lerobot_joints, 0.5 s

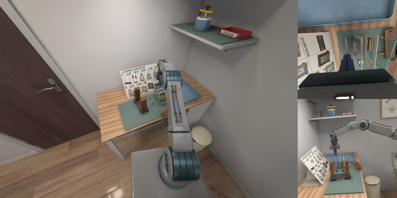R joints 7 64 1 47 -1 68 -112, 754 -81 165, 0 0 -100, -96 -27 0, 1. Torso joints 601. Camera 2 139 811, 66 -9 -74, -14 -99 0
{"j1.pos": 7.1, "j2.pos": 64.3, "j3.pos": 1.1, "j4.pos": 47.2, "j5.pos": -1.3, "j6.pos": 68.3, "j7.pos": -111.6, "grip.pos": 1, "t1.pos": 600.8}

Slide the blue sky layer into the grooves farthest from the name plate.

{"j1.pos": 7.0, "j2.pos": 61.6, "j3.pos": 0.9, "j4.pos": 42.2, "j5.pos": -0.5, "j6.pos": 76.0, "j7.pos": -107.1, "grip.pos": 0, "t1.pos": 600.8}
